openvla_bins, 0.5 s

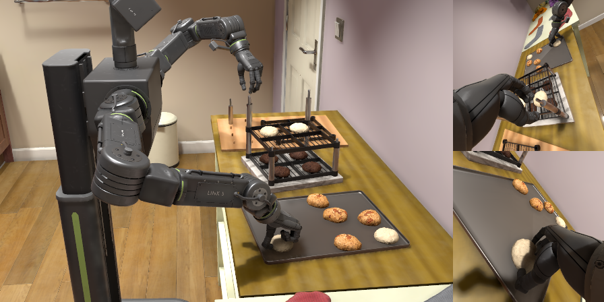R 133 227 1205, 1 92 40, 89 -19 42, 33, tips 13 8 93, 13 70 93, 6 37 58, -8 34 53, -18 33 48. L 69 -197 1575, 2 92 39, -64 -29 71, 26, tips 12 -20 105, 21 -58 106, 5 -58 105, -8 -34 52, -18 -33 46. Camera 1551, -1 -92 -39

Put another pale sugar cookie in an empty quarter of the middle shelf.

140 80 145 128 121 125 57 128 128 128 128 128 128 128 128 127 127 128 127 127 129 127 114 111 215 128 80 108 83 128 128 128 127 128 128 129 128 128 128 129 129 128 128 129
